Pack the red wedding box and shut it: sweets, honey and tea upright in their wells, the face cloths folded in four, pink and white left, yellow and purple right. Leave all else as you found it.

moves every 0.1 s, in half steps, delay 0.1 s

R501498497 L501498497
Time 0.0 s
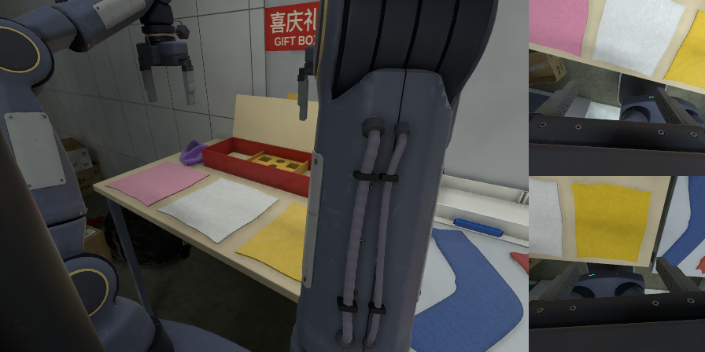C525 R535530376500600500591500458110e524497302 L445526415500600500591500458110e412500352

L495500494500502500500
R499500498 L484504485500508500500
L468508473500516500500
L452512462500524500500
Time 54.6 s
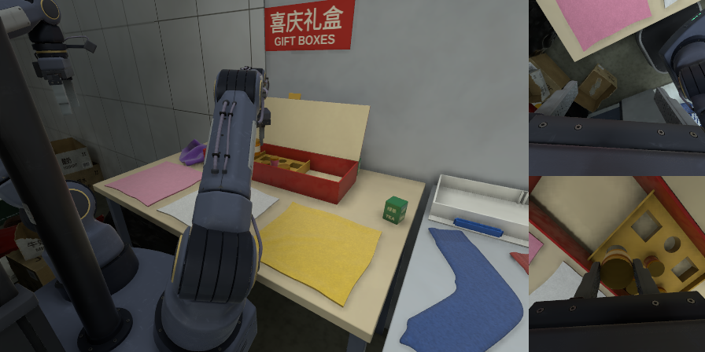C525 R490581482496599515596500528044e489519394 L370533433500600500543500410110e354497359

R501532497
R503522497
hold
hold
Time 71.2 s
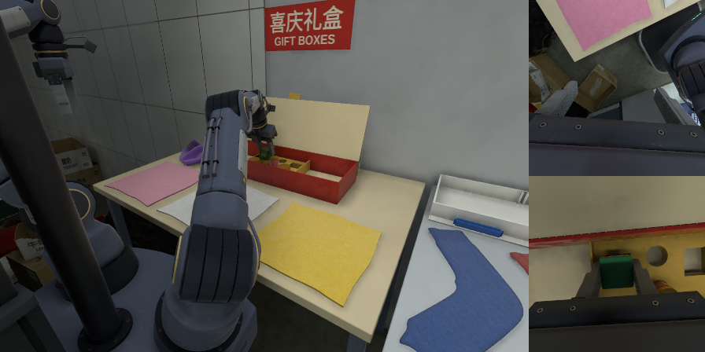C525 R502593499521593531583500444041e481531403 L370533433500600500543500410110e354497359

R501508497
R501504497
R501502497
R501502497
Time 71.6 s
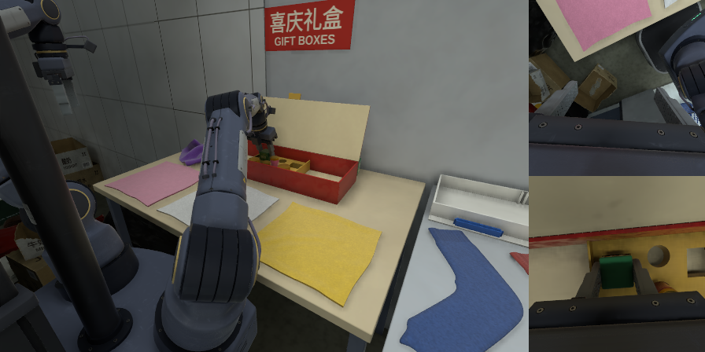C525 R502595499521593532583500444041e481531403 L370533433500600500543500410110e354497359

R499502498
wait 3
R501498497500500500510
R501498497500500500508
hold
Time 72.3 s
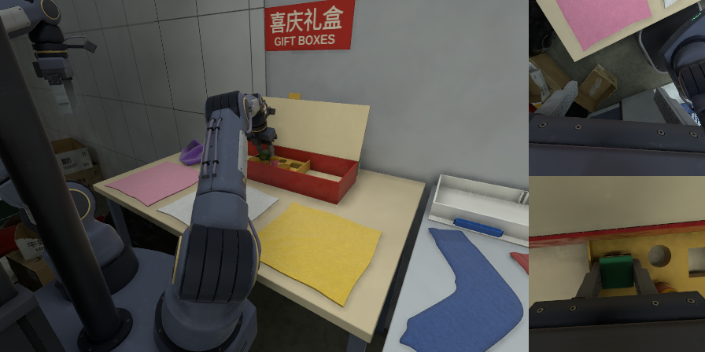C525 R502596499521593531583500444041e481532403 L370533433500600500543500410110e354497359

hold
hold
hold
hold
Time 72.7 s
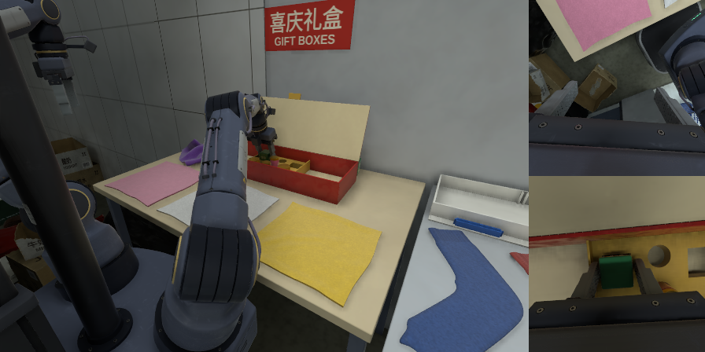C525 R502595499521593531583500444049e481532403 L370533433500600500543500410110e354497359

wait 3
R501490497
R501476497
R500456496
R499440494
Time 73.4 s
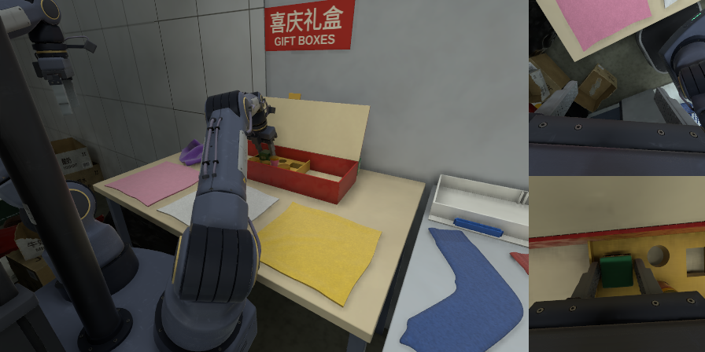C525 R502592499521593531583500444049e481530402 L370533433500600500543500410110e354497359

R501430488
R508426479498500501497
R526440464497500503497
R544460452495500504500
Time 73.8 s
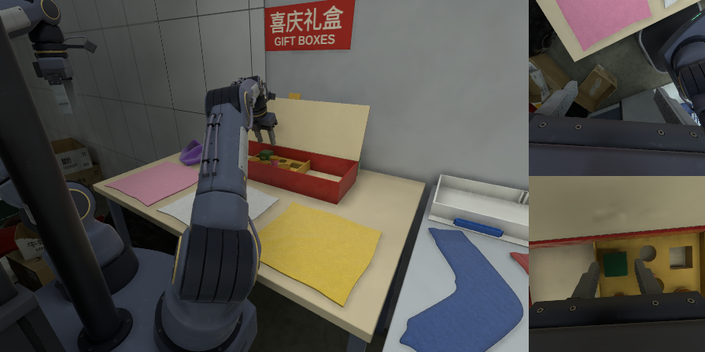C525 R503580497521593531583500444049e482527400 L370533433500600500543500410110e354497359

R562480439495500502500
R575494433493500503497
R579498431492500506500
R580498431492500506500
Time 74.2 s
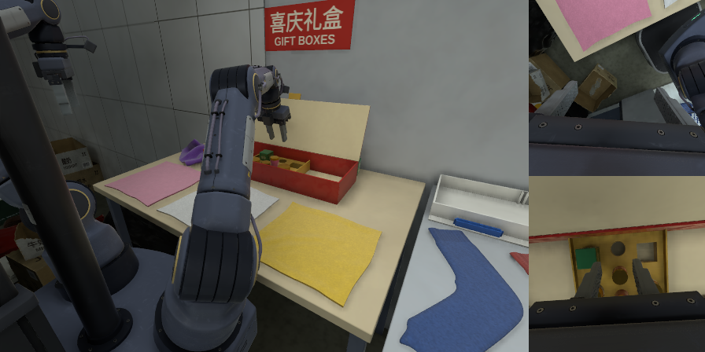C525 R517574483517595527583500445043e491514390 L370533433500600500543500410110e354497359

R580498431493500503500
R580498431493500503497
R579500431492500506500
R580500429492500506500
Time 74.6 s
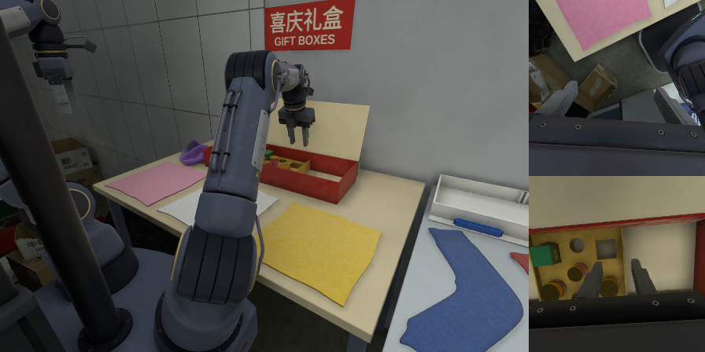C525 R535574469514597521583500445040e501509382 L370533433500600500543500410110e354497359

R580498429491500504500
R579498431493500503496
R579500433494500505500
R578502434494500505500e533502485
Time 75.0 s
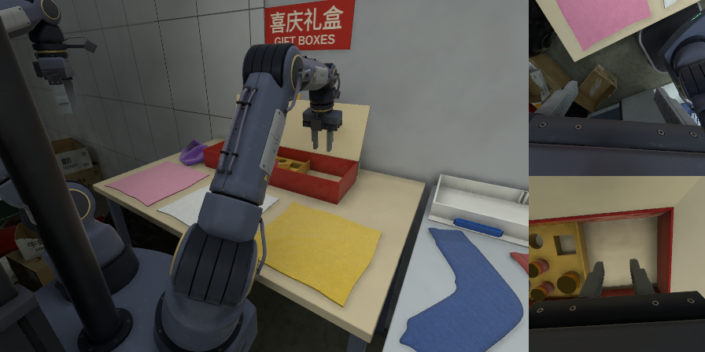C525 R552574454510598516583500445036e510508376 L370533433500600500543500410110e354497359

R563512445493500503500e525506493
R549526458
R535542471496502502500
R521550484
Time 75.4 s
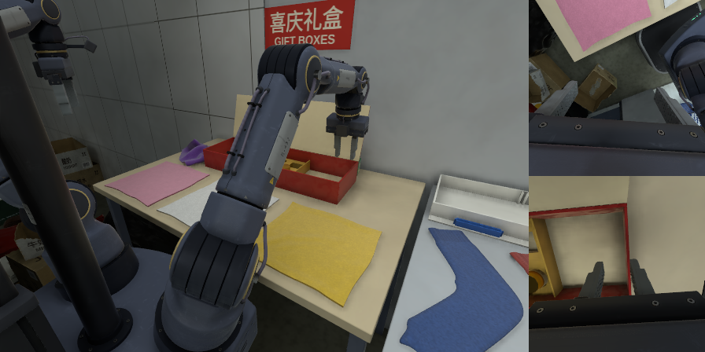C525 R564578445508599512584500445036e514508375 L370533433500600500543500410110e354497359

R508552494500500500500
R503548497
R501542497
R501538497
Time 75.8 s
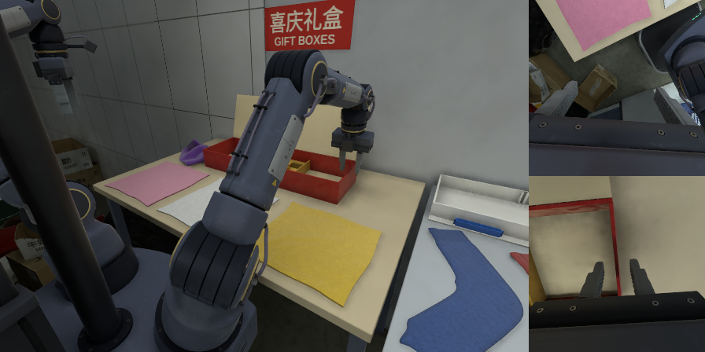C525 R567589443507599511583500445036e517511376 L370533433500600500543500410110e354497359

R499530498
R499518498
hold
R499500498
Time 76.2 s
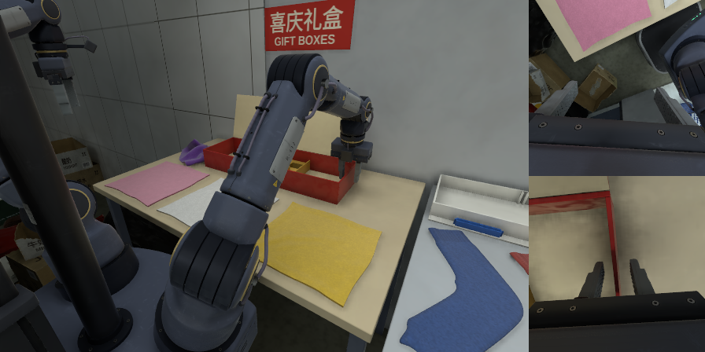C525 R567596442507599511583500445036e517512377 L370533433500600500543500410110e354497359

hold
hold
R499498498500500500464
hold
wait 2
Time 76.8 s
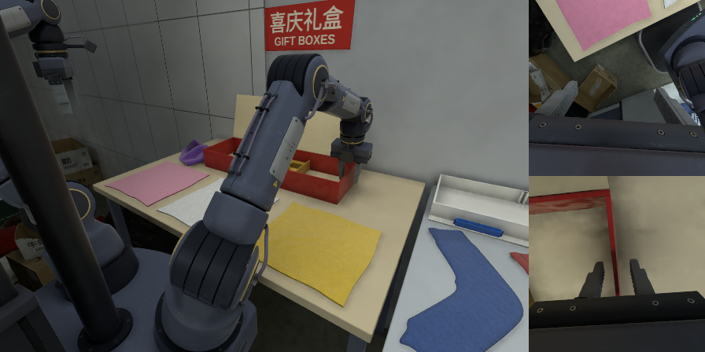C525 R567596442508599511583500445031e517512377 L370533433500600500543500410110e354497359

hold
R501500497
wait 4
R505500496
R507500492
R514500487
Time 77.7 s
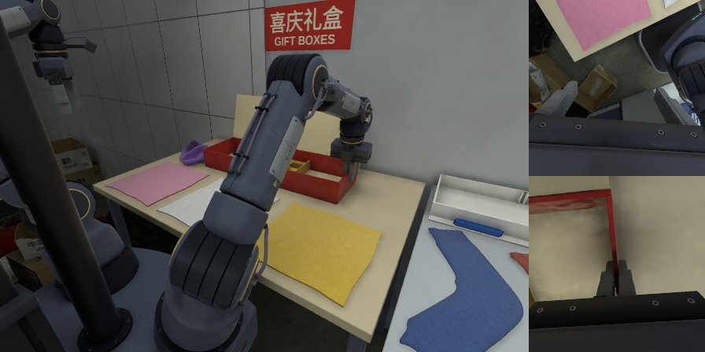C525 R567595443508599511583500445005e517512377 L370533433500600500543500410110e354497359

R520500482
R525500478
R526500475
R530500473
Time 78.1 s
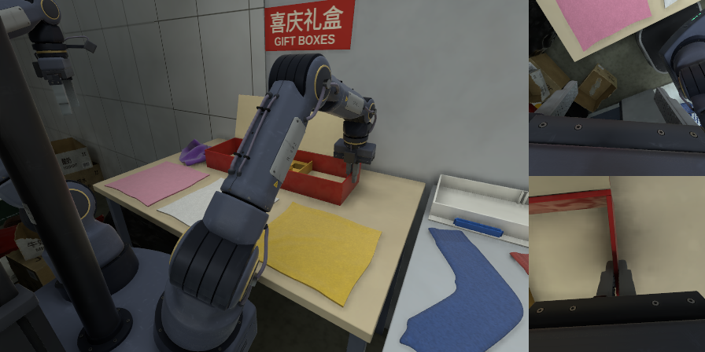C525 R570595440508599511583500445005e519512376 L370533433500600500543500410110e354497359

R531500473500502500500
R530500473
R529500472
R529500472
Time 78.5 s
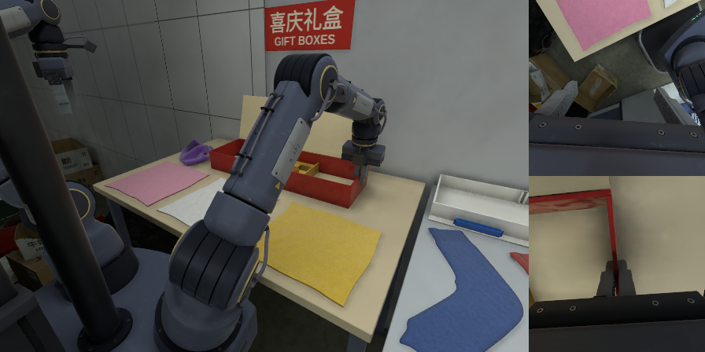C525 R576595436508599511583500444005e522512374 L370533433500600500543500410110e354497359

R530500473
R530500473500502500500
R528500474
R526500475
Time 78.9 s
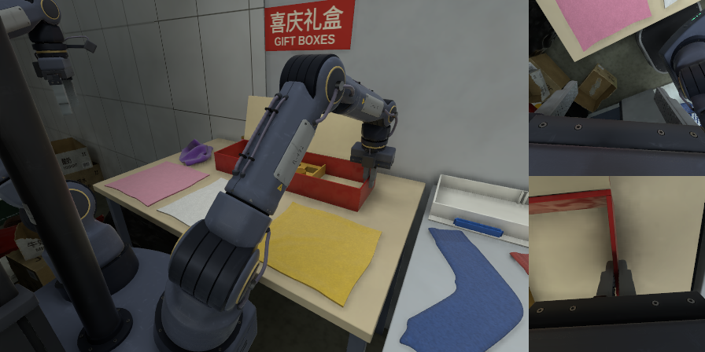C525 R581595431508599511583500444005e524512372 L370533433500600500543500410110e354497359

R521500479
R516500482
R513500485
hold
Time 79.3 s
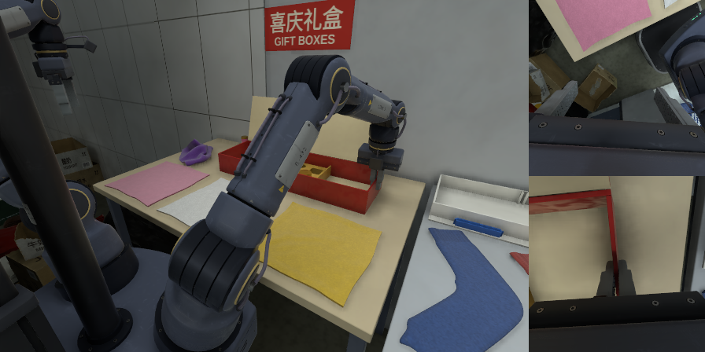C525 R584595428508599511583500444005e525513371 L370533433500600500543500410110e354497359

hold
hold
R499500498
hold
hold
hold
R499498498
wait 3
R499498498500500500525
hold
hold
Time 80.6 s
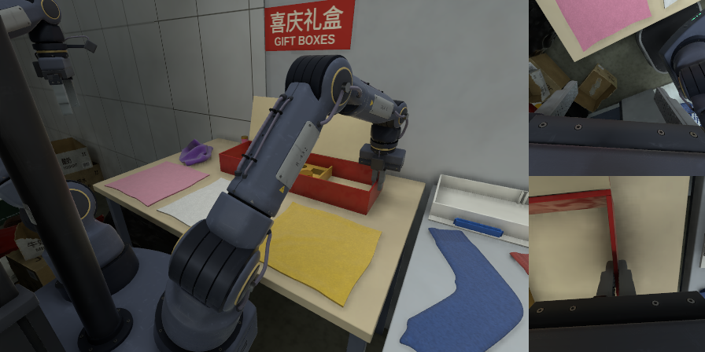C525 R584595428508599511583500444005e525513371 L370533433500600500543500410110e354497359

hold
hold
hold
hold
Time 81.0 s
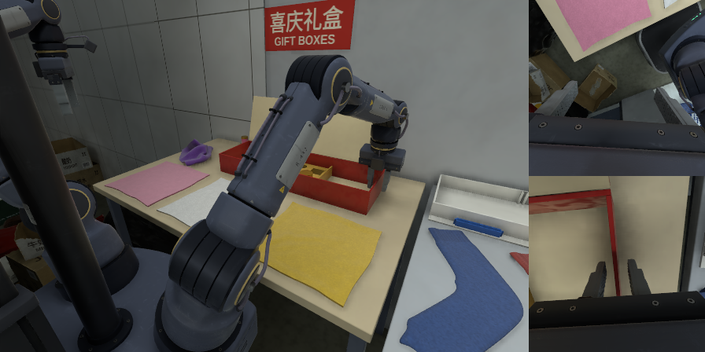C525 R584595428508599511583500444030e525513371 L370533433500600500543500410110e354497359

hold
R501490497
R503478497
R502460495
R500446496502500499504
R496432491
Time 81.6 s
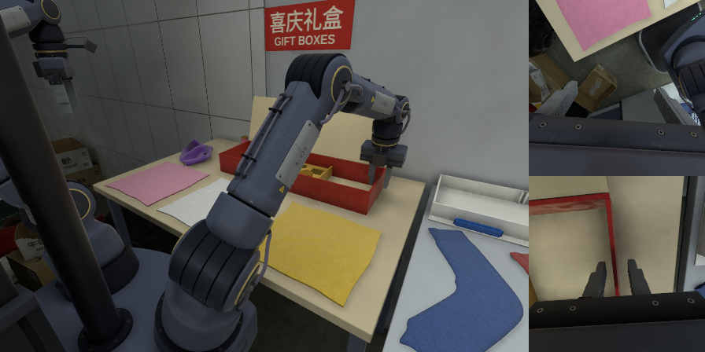C525 R585591427508599511583500444030e525512370 L370533433500600500543500410110e354497359

R491426484500500500510
R478424475498496501500
R462430469498490501500
R443446467496480502500
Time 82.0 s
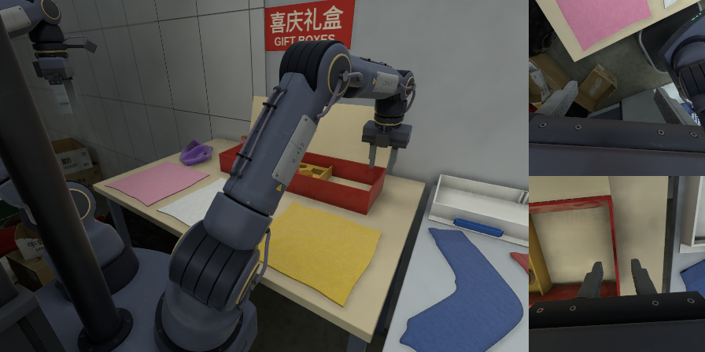C525 R582574424508599511584500445040e520504361 L370533433500600500543500410110e354497359

R428464467496474500503
R417472467494468501500
R413476469495466502500
R413478469495466502500
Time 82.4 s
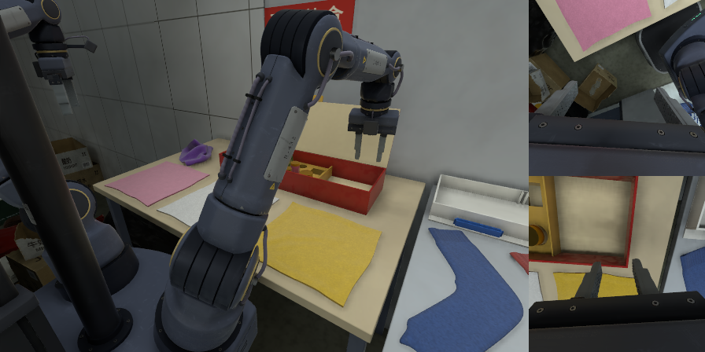C525 R566566417505599509593498464043e513496349 L370533433500600500543500410110e354497360

R414478466494468501503
R413478467494466501500
R413478467495466502500
R413478467495466502500
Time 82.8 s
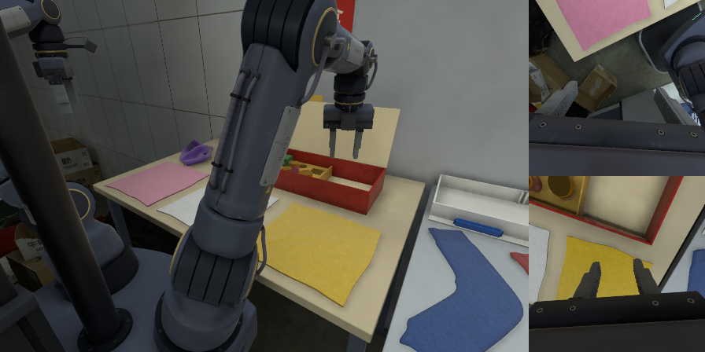C525 R547562410503600506599498489046e509492335 L370533433500600500543500410110e354497360

R413476467495466502500
R415476468495468502500
R413478467494468501504
R417480467494468501500
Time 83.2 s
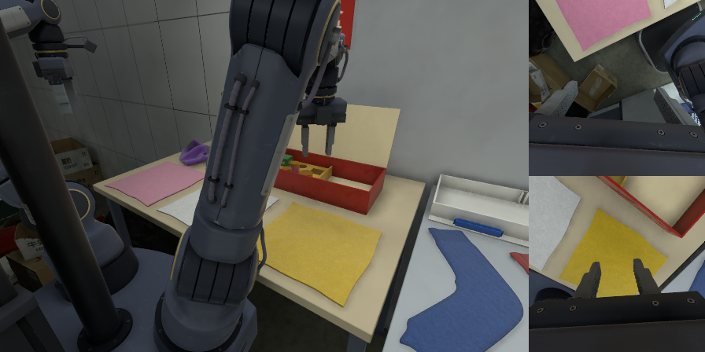C525 R528557403501600503599499514046e508492324 L370533433500600500543500410110e354497360

R425480470495470502500
R444484479496478502500
R463490486498486501500
R483496492
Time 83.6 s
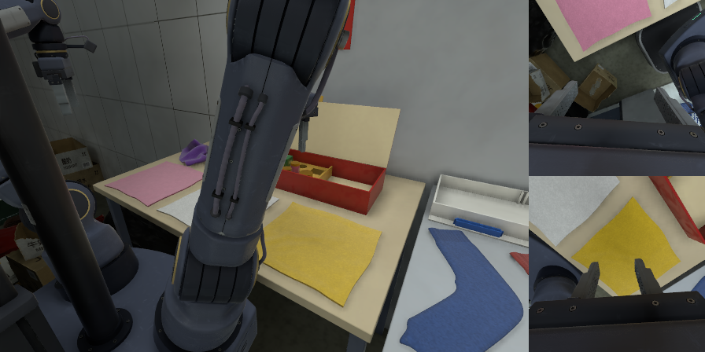C525 R515553398501600500595499532050e508492319 L370533433500600500543500410110e354497360

hold
hold
hold
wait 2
B500503496
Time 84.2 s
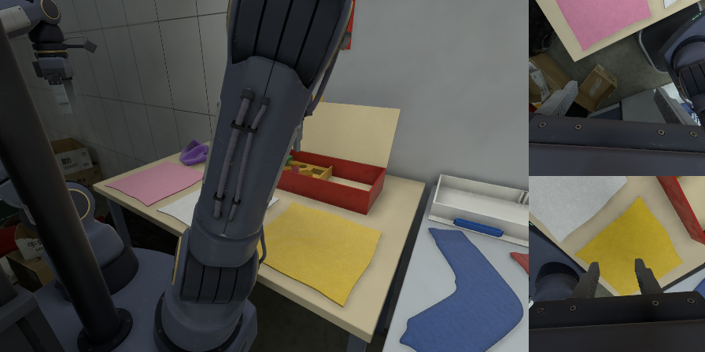C525 R513553397500600500594500534050e508492319 L370533433500600500543500410110e354497360

B501513484
B502527467
B503540452
B504548442
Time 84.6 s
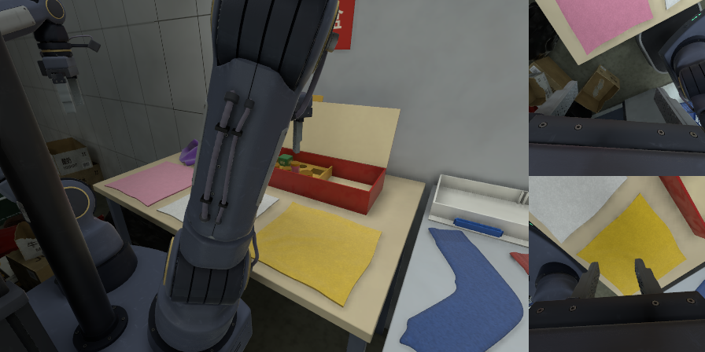C525 R510553394500600500596500527050e497492317 L370532440500600500537500407110e348497371

B505553435
B505553434
B505551437
B504542448
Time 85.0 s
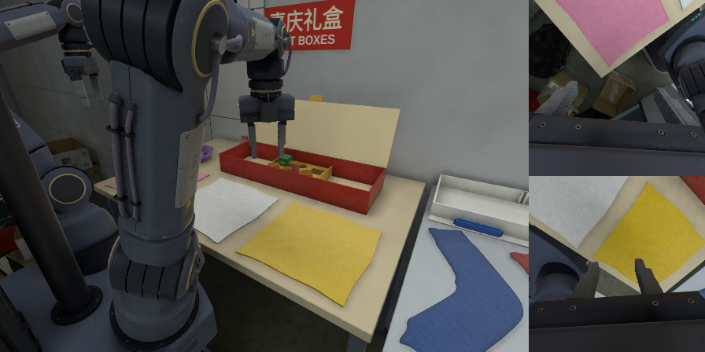C525 R500553390500600500600500508050e473492316 L371533462500600500518500402110e337497399

B502532461
B501518478
hold
hold
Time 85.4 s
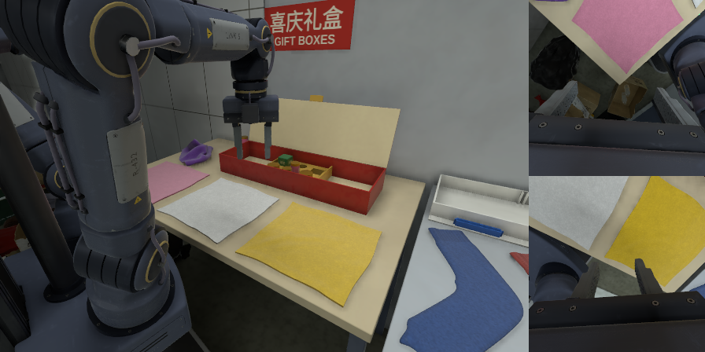C525 R495553389500600500600500498050e463492318 L374533474500600500508500400110e334497410

hold
hold
hold
hold
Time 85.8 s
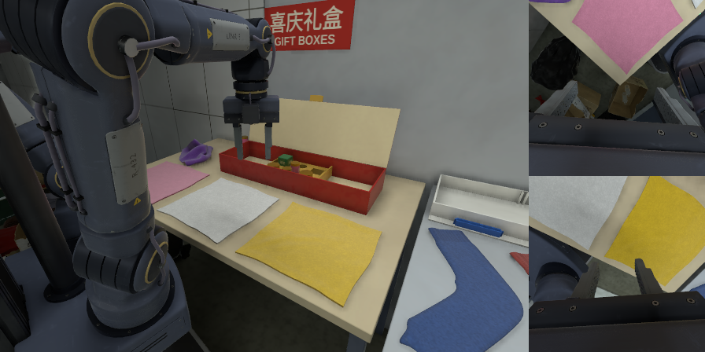C525 R495553389500600500600500498050e464492318 L374533473500600500508500400110e334497410

hold
L512504508501498497500
L526510519502496495493
L544520533503494492500
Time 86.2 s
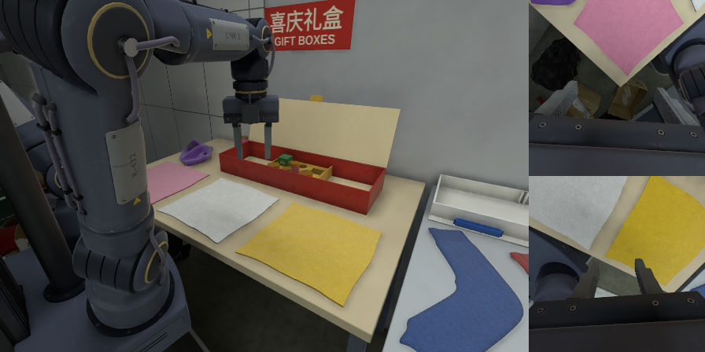C525 R495553389500600500600500498050e464492318 L377534475502600500510500400110e335496412

L562526544504492489488
L572530553503490488500
L577532557504488485486
L579532558506488484500
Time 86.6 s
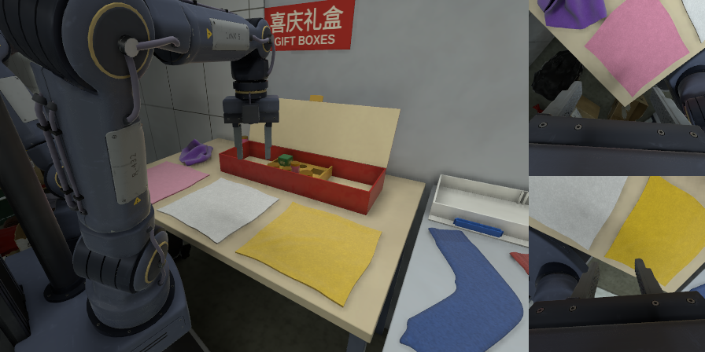C525 R495553389500600500600500498050e464492318 L392540487511599503517501401092e343494420

L580532560506488484495
L579532558506488484500
L579532558506488484494
L580532560506488484500
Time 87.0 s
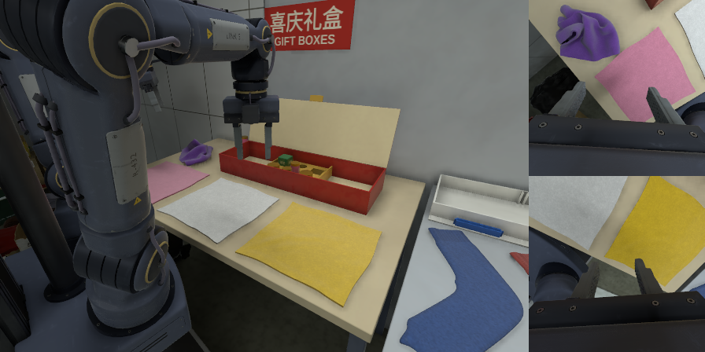C525 R495553389500600500600500498050e464492318 L409548500521597508526503403081e353493430

L580532560506488484495
L580530560506488484500
L577530559507488486494
L577530559507488486500
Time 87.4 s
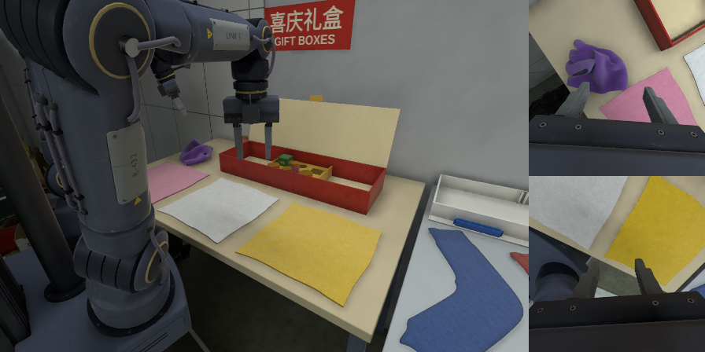C525 R495553389500600500600500498050e464492318 L424554512529595513534503406071e362494438

L577530559506488484495
L577530559506488484500
L580530560506488484494
L579530558506488484500
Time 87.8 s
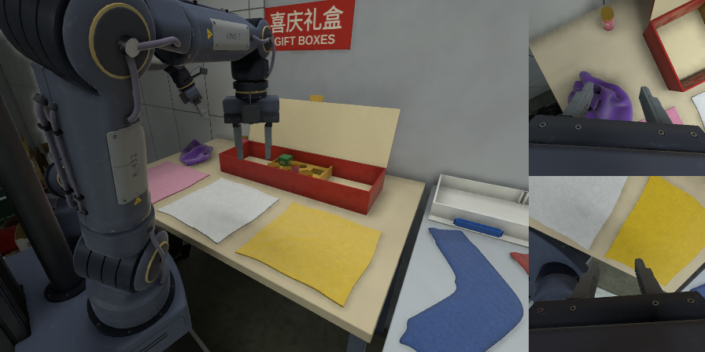C525 R495553389500600500600500498050e464492317 L444562527538590520544502410059e376500451

L577530557504490485497
L573530555505490487500
L567530551504492489500
L559530543504496494500
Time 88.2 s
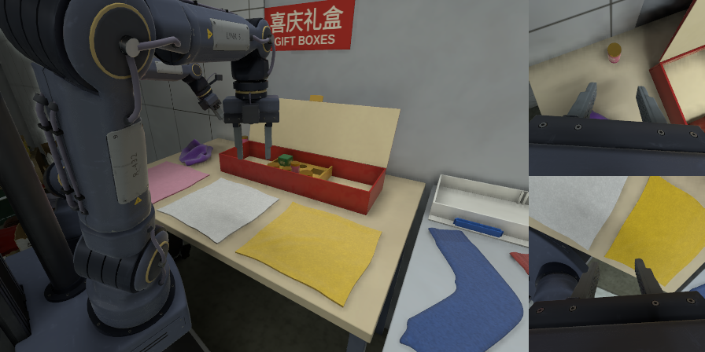C525 R495553389500600500600500498050e464492317 L459569539545586525550500413056e388508461

L552530538503498497500
L550530532
L547530531
L544534528
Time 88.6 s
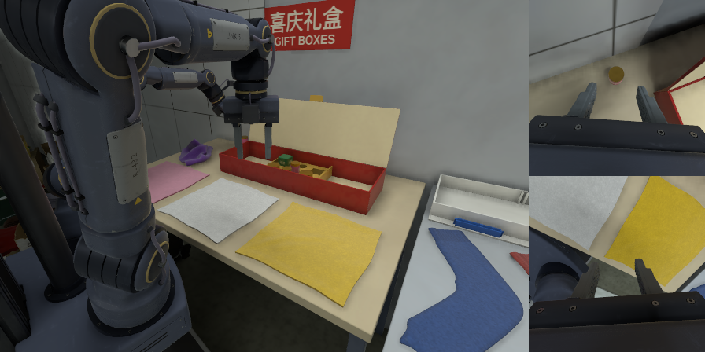C525 R495553389500600500600500498050e464492317 L470576547545585526551500414056e398519468

L538536525
L527538516
L515538509
L506530504
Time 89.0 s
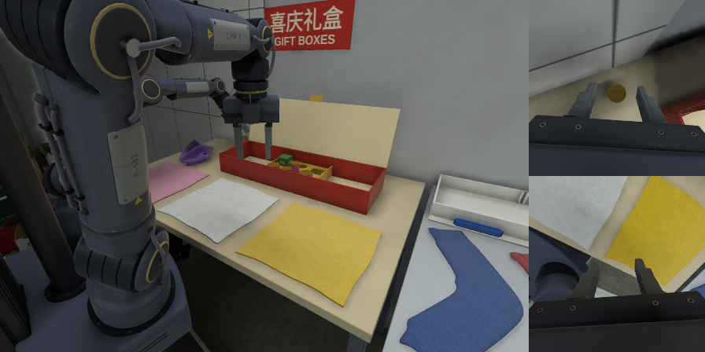C525 R495553389500600500600500498050e463492317 L477585551545585527551500414056e404528472

L500520500
L499508498
hold
L499498498
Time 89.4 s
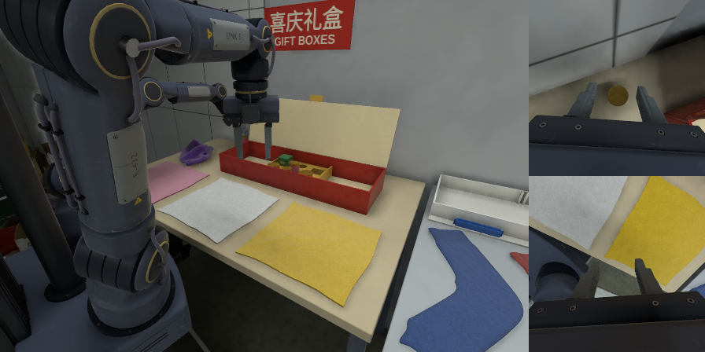C525 R495553389500600500600500498050e463492317 L477588552546585527551500414056e404529473

hold
hold
hold
L498496496
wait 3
L499504498
L499512498
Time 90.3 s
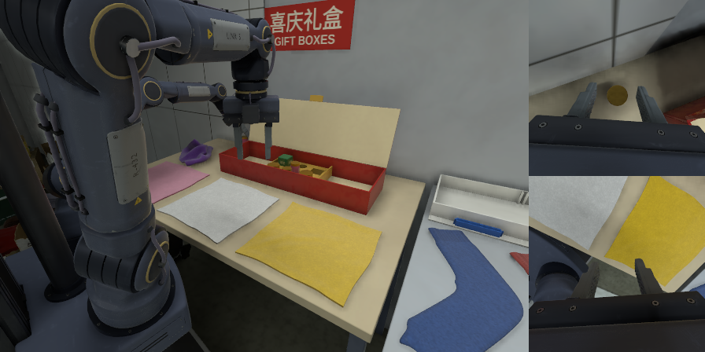C525 R495553389500600500600500498050e464492317 L477588551546585527551500414056e404528473

L498524496
L498530496
L498526496
L499518498
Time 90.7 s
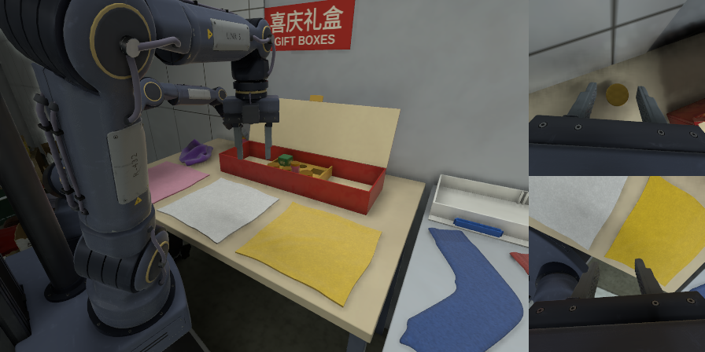C525 R495553389500600500600500498050e464492317 L477593551546585527551500414056e404529473

hold
hold
L497498499
hold
L499498498500500500492
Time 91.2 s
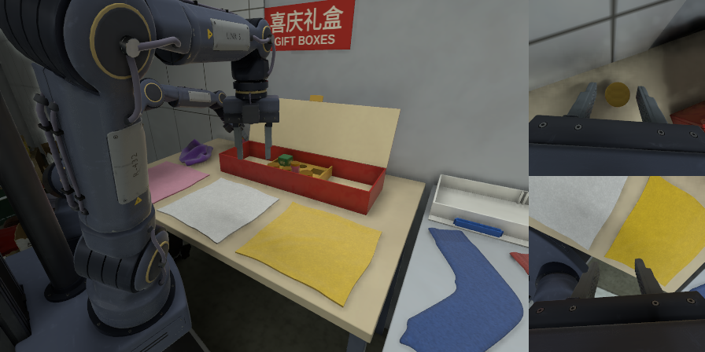C525 R495553389500600500600500498050e464492317 L477595551546585527551500414056e404530474

hold
L499498498
hold
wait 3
L499498498500500500492
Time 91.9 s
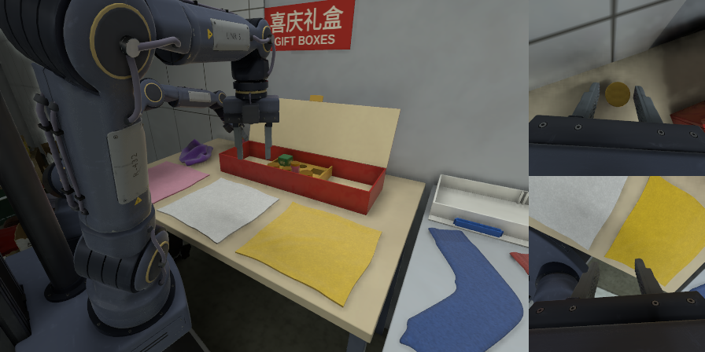C525 R495553389500600500600500498050e464492317 L477595551546585527551500414048e404530474

hold
L499498498500500500492
hold
L499498498500500500492
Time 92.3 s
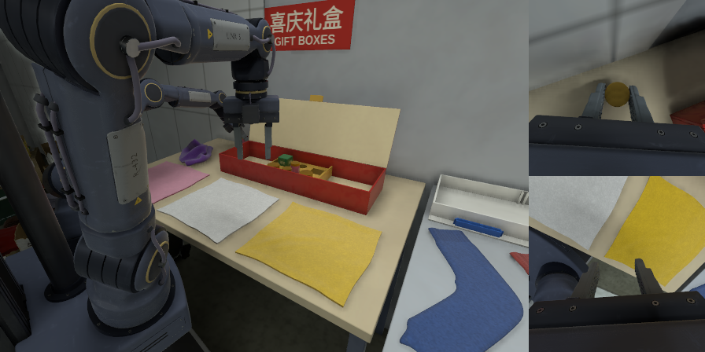C525 R495553389500600500600500498050e464492317 L477595551545585527551500414032e404530474

hold
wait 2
L497498499502500499492
hold
L499498498500500500500
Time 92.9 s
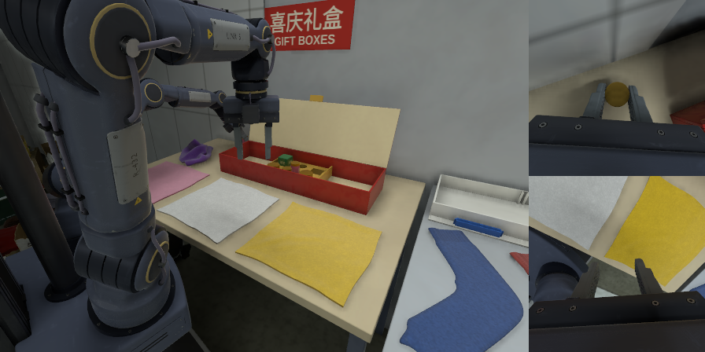C525 R495553389500600500600500498050e464492317 L477595551546585527551500414031e404529474

hold
hold
L499488498
L499474498
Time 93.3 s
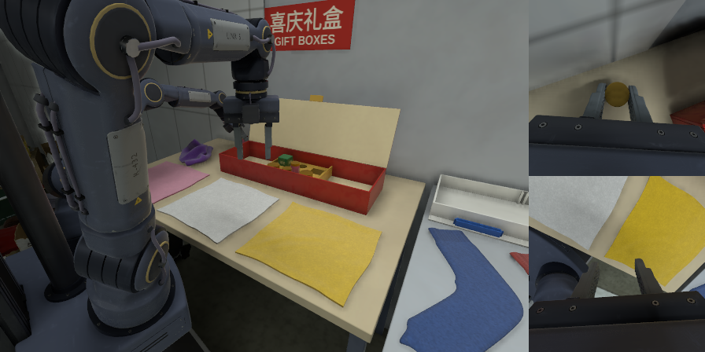C525 R495553389500600500600500498050e464492317 L477595551545585527551500414031e404529474

L497452499
L497438497
L488430488
L477432478
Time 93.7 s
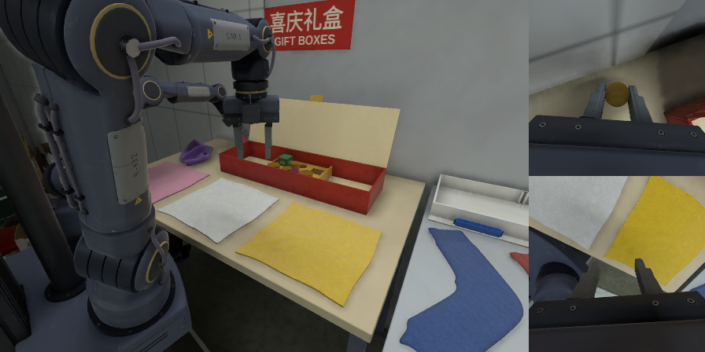C525 R495553389500600500600500498050e464492317 L476585551546585527551500414031e403525471

L459440464
L446448450
L447458436
L455466424500498500500
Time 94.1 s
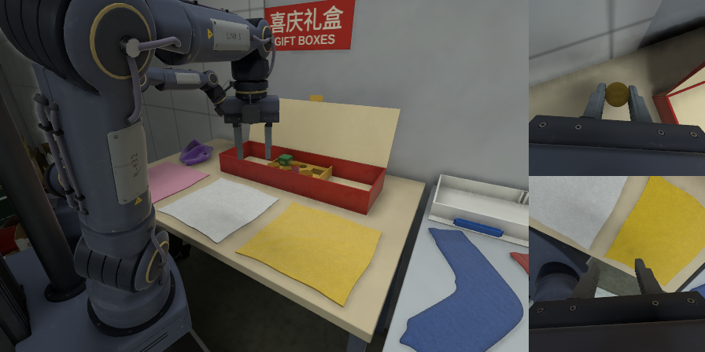C525 R495553389500600500600500498050e464492317 L467573542546585527551500414031e392511463

L471476412
L486482407498498501500
L511488414498496501500
L536492424
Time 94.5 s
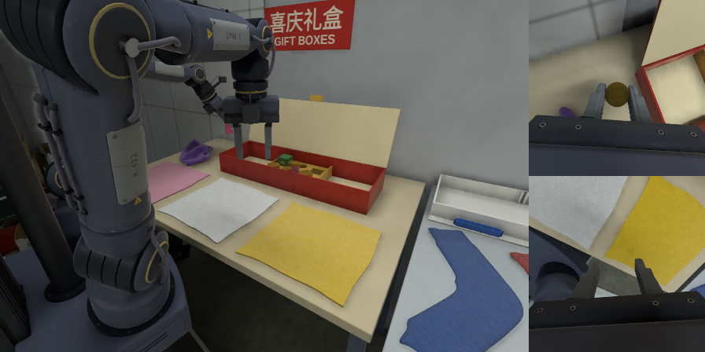C525 R495553389500600500600500498050e464492318 L463568524545585528552500415031e384500451

L562496434500496500500
L576496444500496500500
L582498449500496500500
L587498450500496500500
